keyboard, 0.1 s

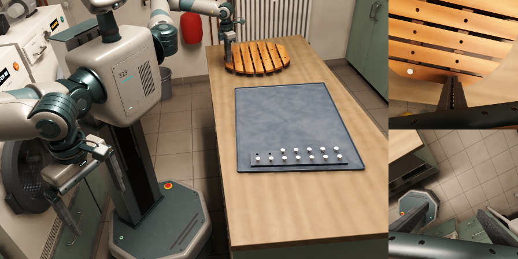R -291 549 462, 0 100 0, -56 0 -83, 128. L 96 738 1557, 0 100 0, 31 0 -95, 3. Base. Camera 791, -7 60 79, 99 12 0

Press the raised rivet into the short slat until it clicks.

L> r1 z3
